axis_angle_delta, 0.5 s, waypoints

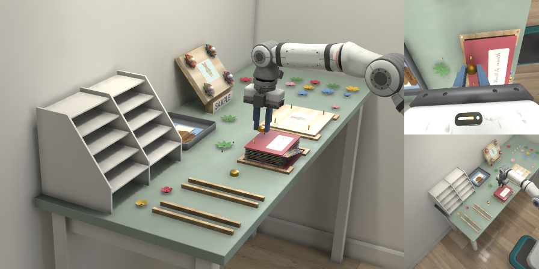R 724 -188 79, 0 0 -100, -100 5 0, 23. Base. Camera 153 1552 823, 37 -84 -39, -91 -41 3

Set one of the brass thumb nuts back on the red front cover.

position: -0.1 -2.0 -0.4; rotation: -0.11 0.03 0.99 0.5; gripper: 0.0
